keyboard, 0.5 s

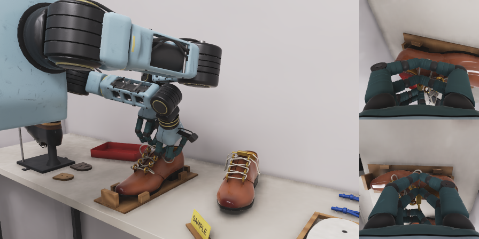R -107 253 989, -15 98 10, 58 1 81, 0, tips 19 -6 130, 19 7 130, -19 6 131, -19 -7 131. L -25 283 938, 5 84 54, -56 48 -68, 0, tips 19 5 108, 19 -4 109, -19 -5 109, -19 5 109. Base. Camera 396, 0 18 98, 100 2 0

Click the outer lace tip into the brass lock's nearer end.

R> d2 s2 L> a4 f1 w3
